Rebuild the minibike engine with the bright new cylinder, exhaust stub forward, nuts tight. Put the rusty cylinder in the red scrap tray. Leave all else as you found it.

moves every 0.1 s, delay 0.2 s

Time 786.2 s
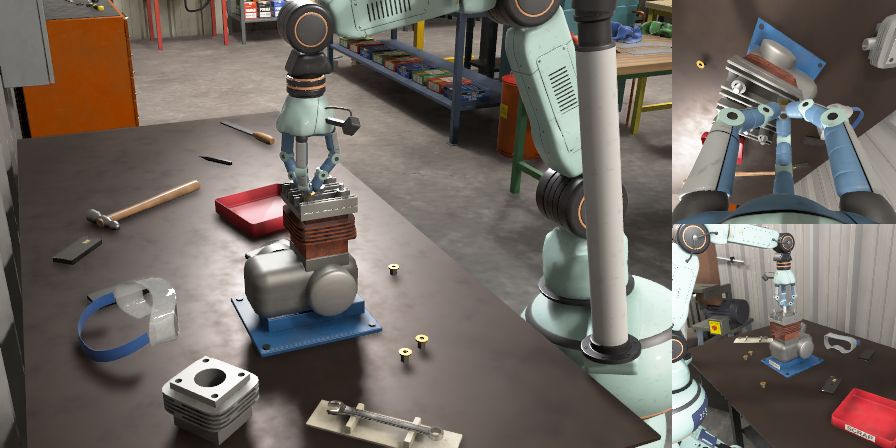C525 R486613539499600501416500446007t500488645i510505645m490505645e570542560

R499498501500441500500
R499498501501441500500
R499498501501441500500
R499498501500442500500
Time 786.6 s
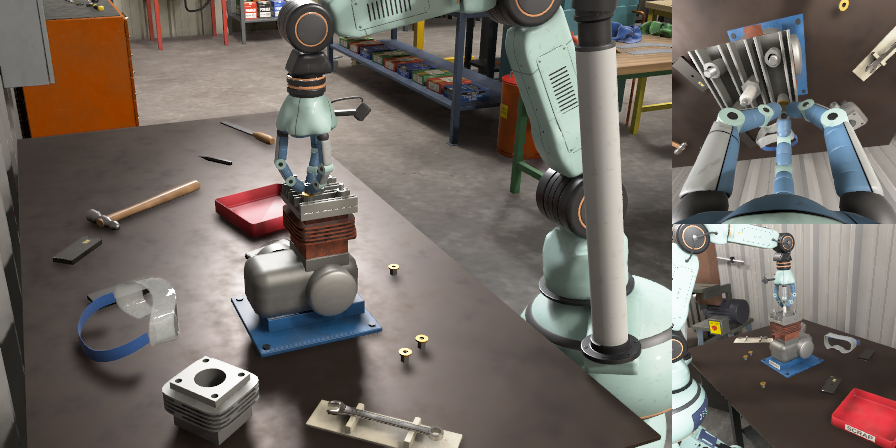C525 R486613539499600500478500402007t500488645i510505645m490505645e570542560

R499498501500441500500
R499498501500442500500
R499498501500440500500
R499498501500440500500
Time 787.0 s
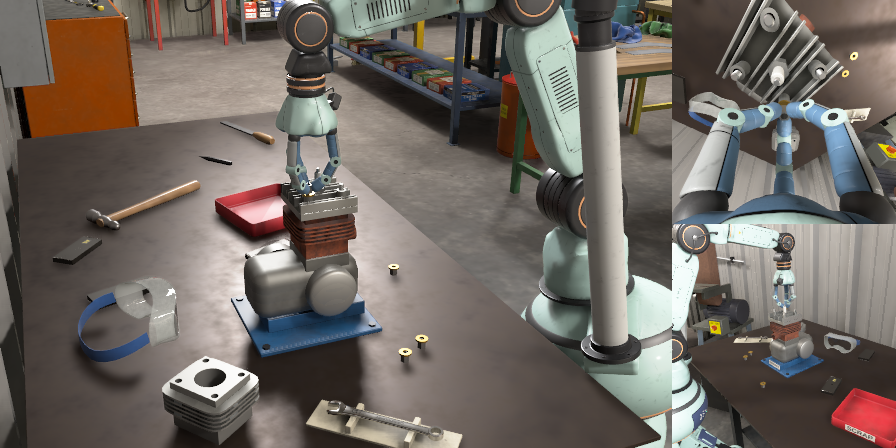C525 R486613539499600500561501421007t500489645i510506645m490506645e570542560

R499498501500445500500t500513493i484490490m518489488
R499498501500465500500t500504498i494496497m507496497
Rt500499500i501500500m499501500
Rt500497500i503501500m498502500
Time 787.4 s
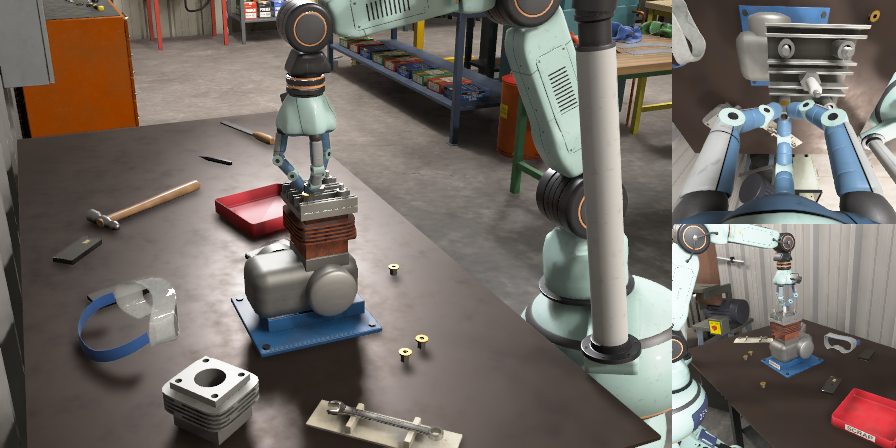C525 R486613539500600500600500496007t500489645i510506645m490506646e570542560

R500499500500500500500t500495500i504502500m497502499
R500500500
Rt500498500i502501500
hold
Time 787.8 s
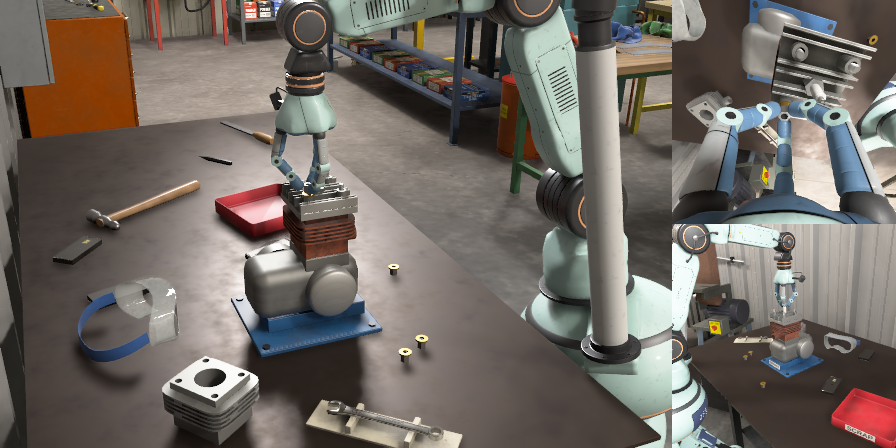C525 R486613539500600500600500507015t500485645i513507645m487508646e570542560

hold
Ri502501500
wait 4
R501501501i503501501
hold
hold
Ri504502502
hold
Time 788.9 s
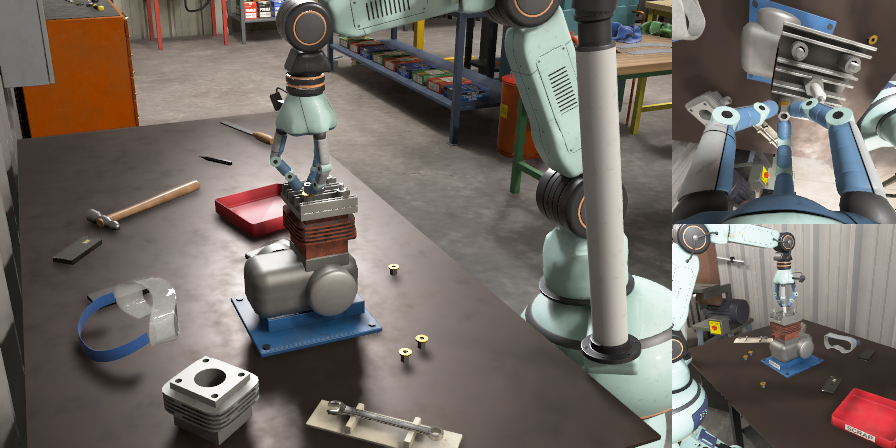C525 R486613539500600501600500507016t500484645i513507644m486509646e570542560

R500500500500504500500i504503502
R500498501500525500500
R500496501500547500500
R500496500500556501500t500499500m498501500
R500498499500558501500t500498501
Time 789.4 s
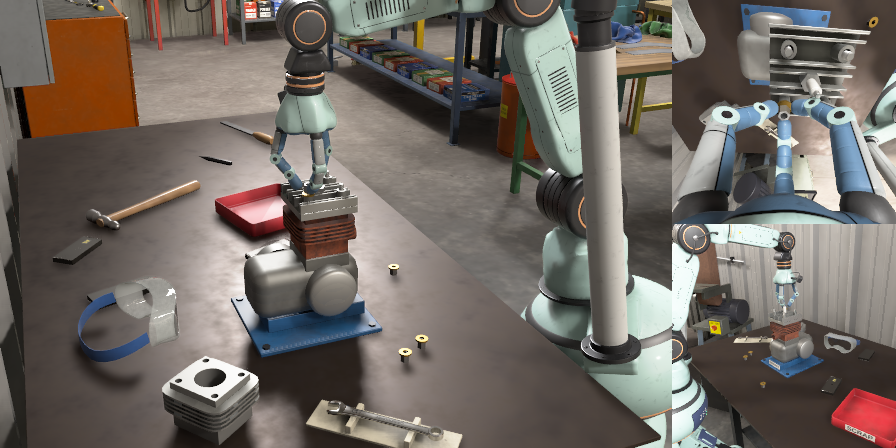C525 R486612539500600501596500471019t500484645i516510646m486509646e570542560

R500499500500558500500t500497501m497501501
R500499500500558500500
R500500500500559500500t500498501
R500500500500559500500
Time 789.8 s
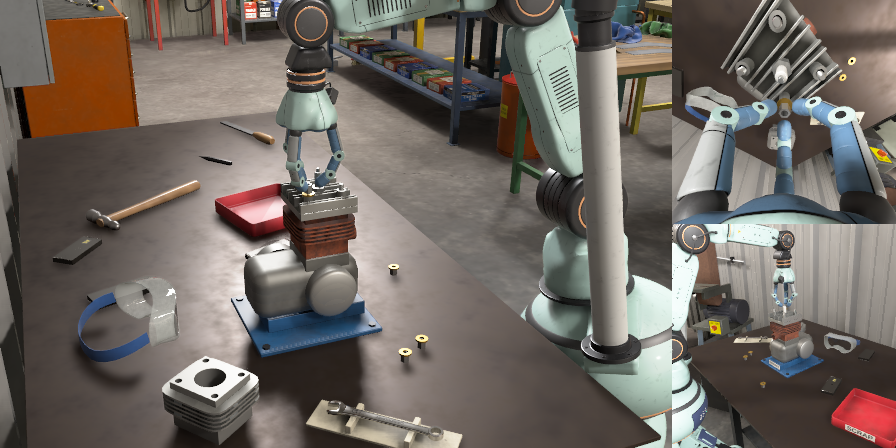C525 R486611539499600501548501412022t500482646i517510646m484510646e570542560

R500500500500559500500
R500500500500558500500i501500501
R500500500500559500500
R500500500500559500500
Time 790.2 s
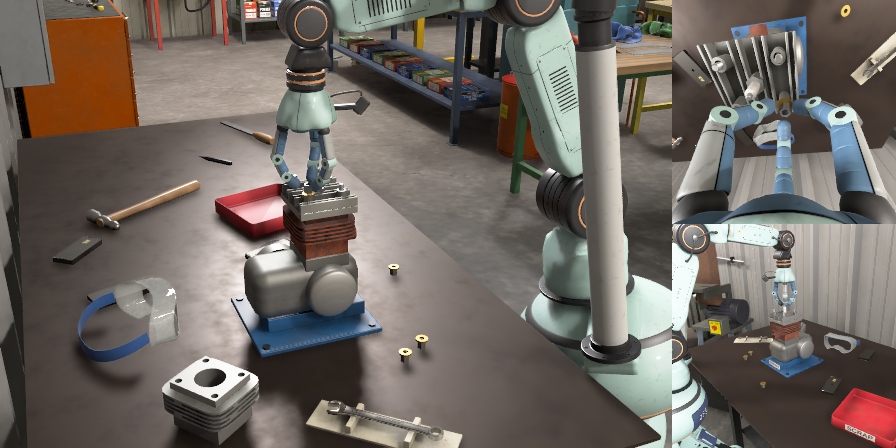C525 R486611539499600501453501412024t500480647i517510646m483510647e570542560

R500500500500558500500
R500500500500559501500
R500500500500559501500
R500500500499560500500
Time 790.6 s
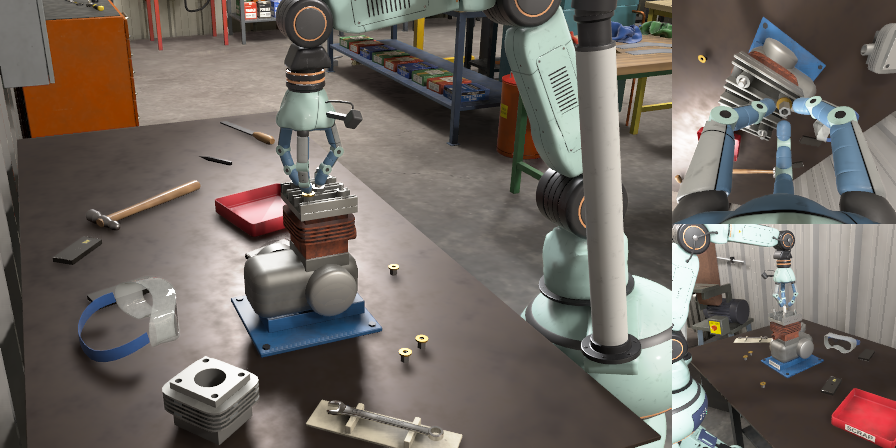C525 R486611539499600501402500480024t500480647i518510647m483510647e570542560

R500500500499559500500
R500500500500558500500
R500500500500559500500
R500500500500559500500
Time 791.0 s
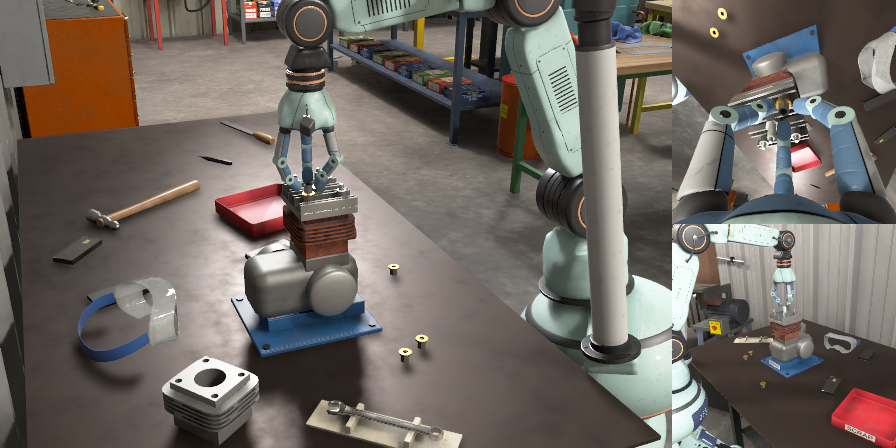C525 R486611539500600501417499555024t500480647i518510647m483510647e570542560

R500502500500560500500
R500503500500559500500
R500504500500559500500
R500504500501554500500t500505500i495497500m504498500
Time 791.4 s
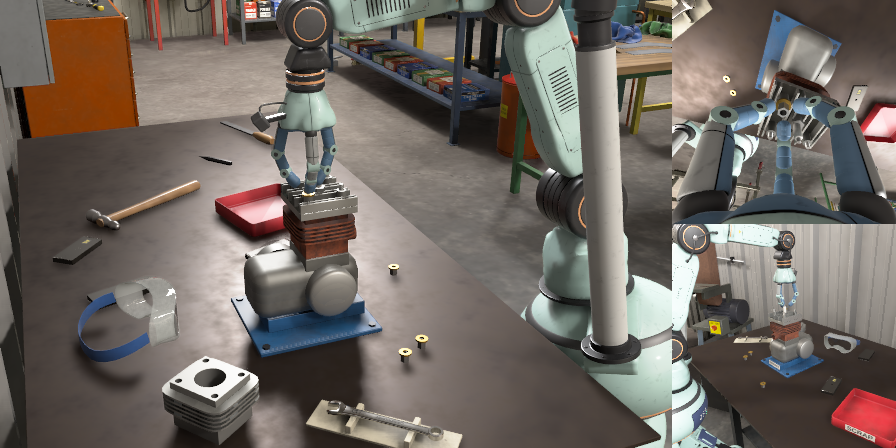C525 R486612539500600500491500600024t500480647i518510647m483510647e570542560

R500503500501533500500
R500501500500513501500t500505500i495497500m505498500
Rt500505500i495498500m505497500
R500499500500500500500t500506497i492496496m507496496
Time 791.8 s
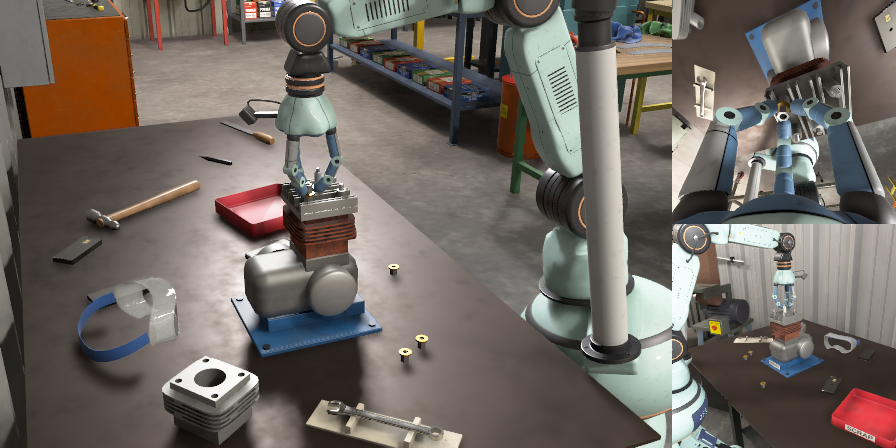C525 R486613539500600501551499586017t500484647i514508647m486508647e570542560

R500500500t500513493i484491490m515491490
Rt500513493i485491490m515491490
Rt500510495i488493492m513492492
Rt500512494i485491491m515491491
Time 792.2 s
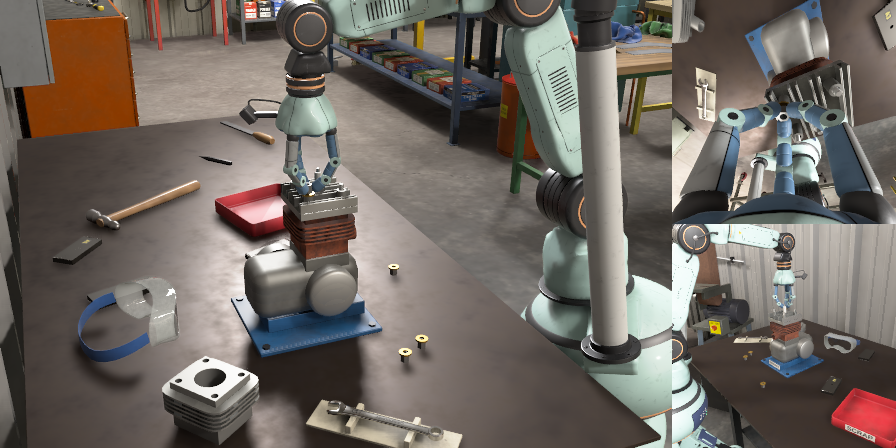C525 R486613539499600501552500586008t500488646i510506645m490506645e570542560

Rt500513493i485491490m516490490
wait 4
R500498500
hold
hold
R500498500500475500500t500516491i481489487m520488486
R500498500500450500500t500518489i479488484m522486484
R500498500500442500500t500519489i478487484m523486483
R500498500500441500500
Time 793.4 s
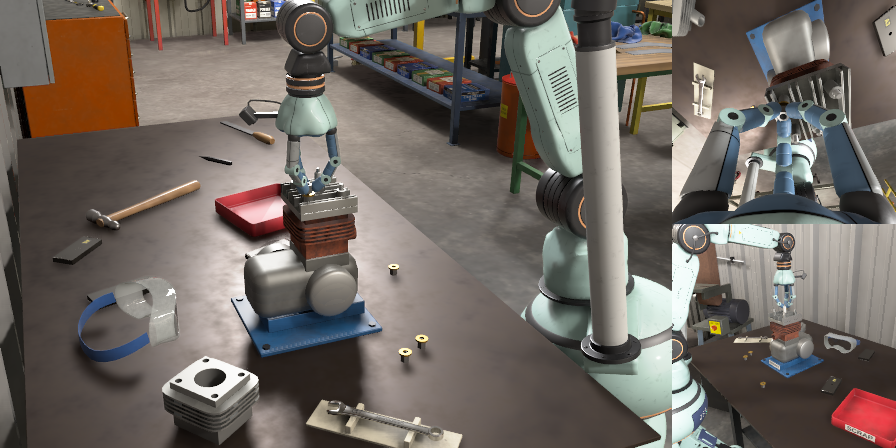C525 R486613539500600501529499596007t500488646i509506645m489506645e570542560

R500498500500441500500
R501498500500441500500
R501498501500442500500
R501498501500441500500
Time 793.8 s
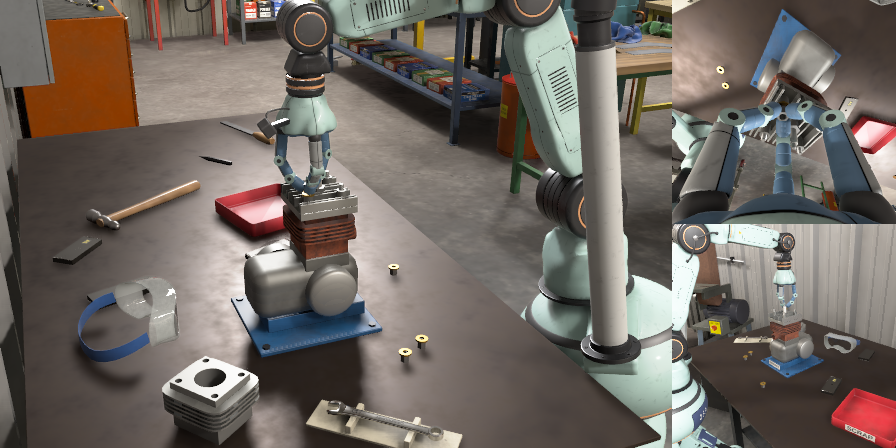C525 R486613539499600501453499588007t500488646i508506645m489505645e570542560

R501498501500441499500
R500498501500440499500
R500498501500441500500i479487484m523488484
R500498502500440500500
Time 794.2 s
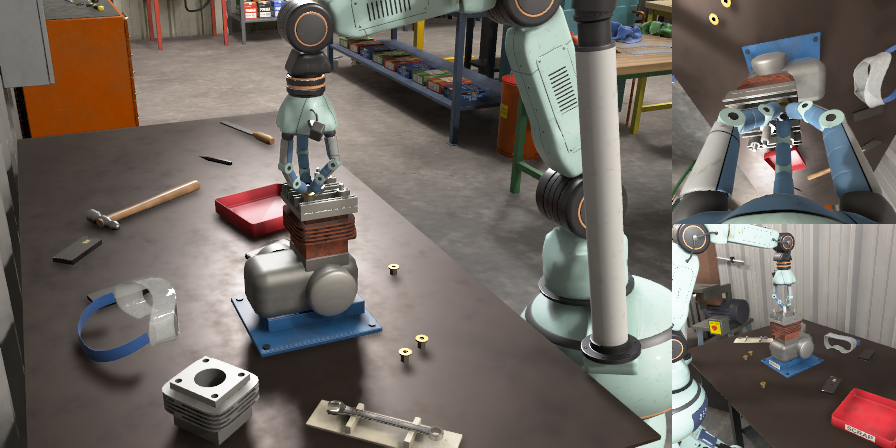C525 R486613539500600501400500510007t500488646i509506645m490505645e570542560

R500499502500440500500
R500499501500442500500
R500498501500442500500
R499498501500441500500t500518490i480487485m521487485
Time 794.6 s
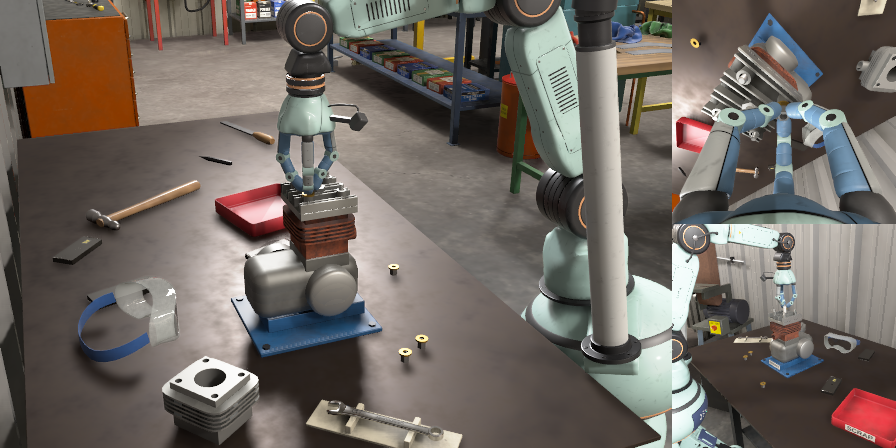C525 R486613539500600500423500436007t500488645i509506645m490506645e570542560

R499499501500441500500
R499499501500441500500
R499499501500442500500
R499499501500441501500t500517490i481487486m521488485
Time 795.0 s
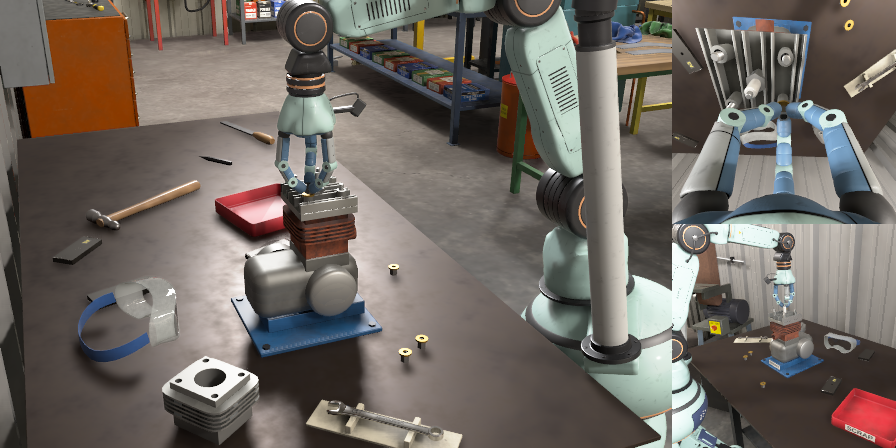C525 R486613539500600500511500401007t500488646i509506645m490506645e570542560

R499499501500442501500
R499499501500441500500
R499499500500440500500t500516491i482487487m520488486
R499499500500446500500t500512493i486490490m516491490
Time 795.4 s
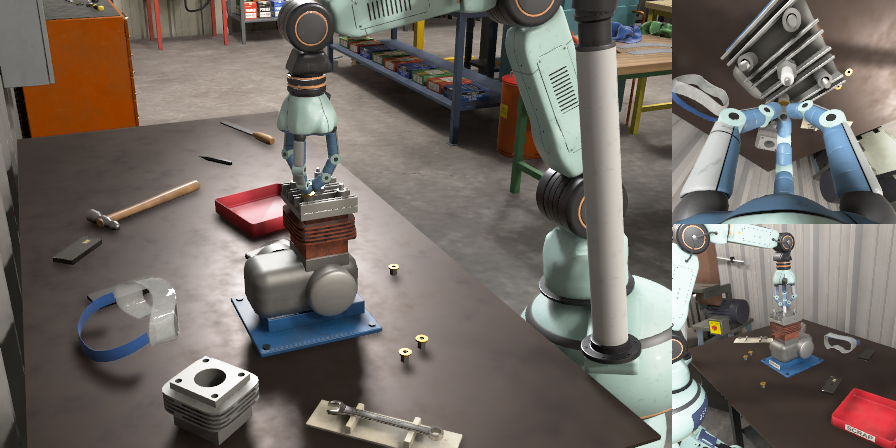C525 R486613539499600500584501446007t500488646i509506645m490506645e570542560

R499499500500466500500t500504498i495497497m505497497
Rt500499500i501501500m499500500
R500500500500498500500t500497500i503502500m497501500
R500500500t500495500i504502500m496502500
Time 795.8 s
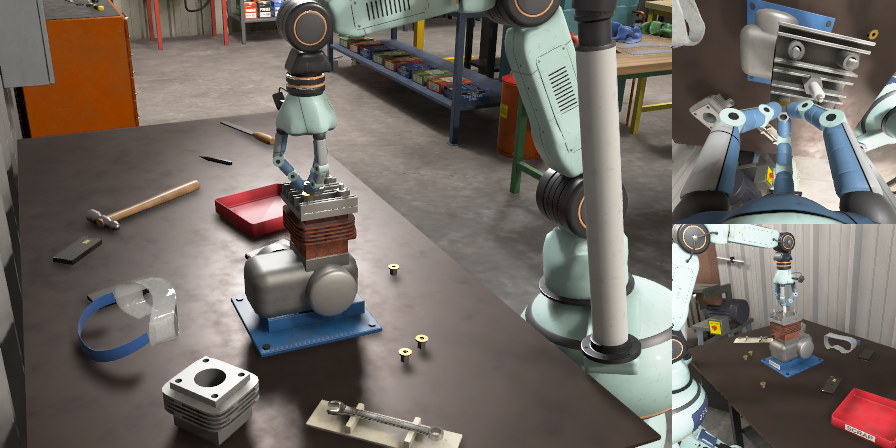C525 R486613539500600500600500505008t500488646i509506646m489506646e570542560

Rt500493500i507503500m494503500
hold
Rt500497501i504502501m497502501
Ri505502502
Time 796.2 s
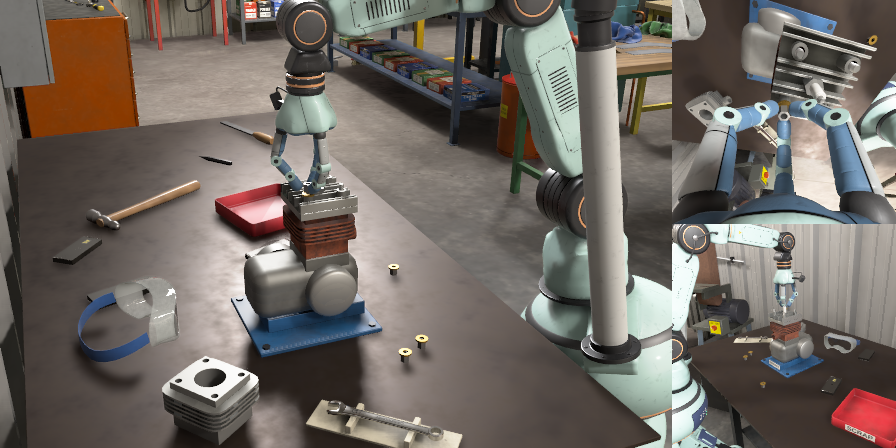C525 R486613539500600500600500507017t500483646i513508646m485508646e570542560

Ri505502502
Ri505502502
Ri506502502
Ri506503502
R500500501500504500500i507503502
R500498502500522500500
R501496502500542500500i507503502
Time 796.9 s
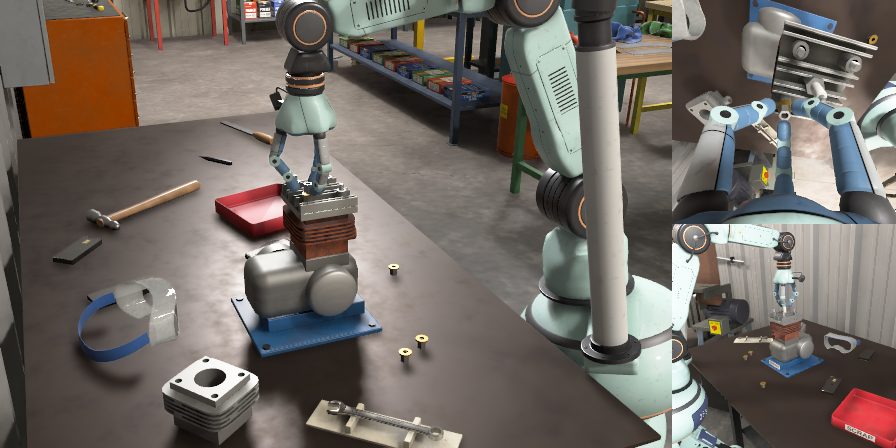C525 R486612539500600501600500506023t500480647i516509646m482510647e570542560

R501495501500552500500i504501501
R500497499500554500500i498499500
R499499499500554500500i496498499
R500500500500554500500
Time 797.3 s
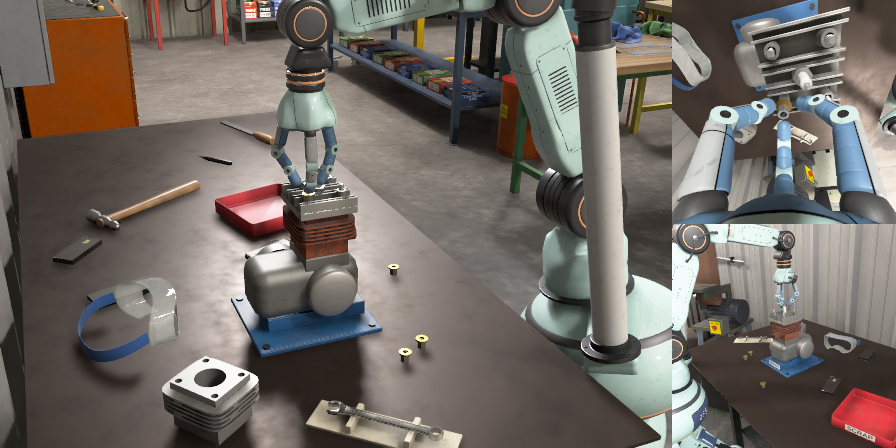C525 R486611539500600501590501456028t500480647i522512648m482510647e570542560

R500500500500554500500
R500500500500554500500
R500500500500553500500
R500500500500553500500
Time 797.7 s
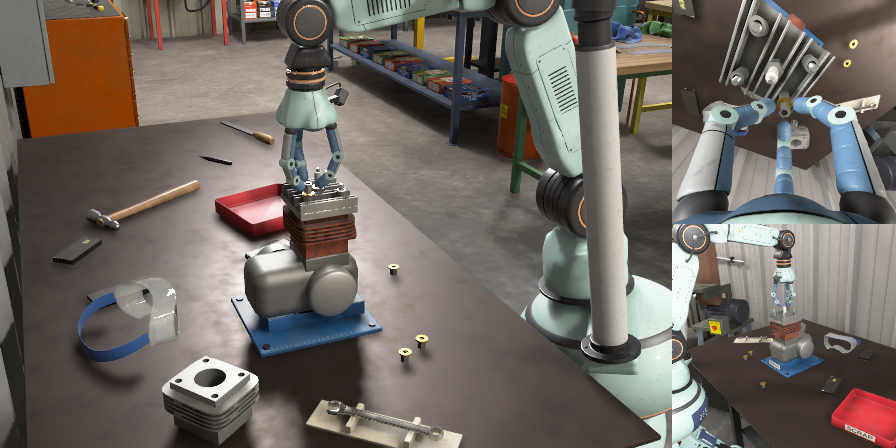C525 R486611539499600500529501404025t500480647i518510647m482510647e570542560

R500500500500553500500
R500500500500554500500
R500501500500553500500
R500502500500554500500
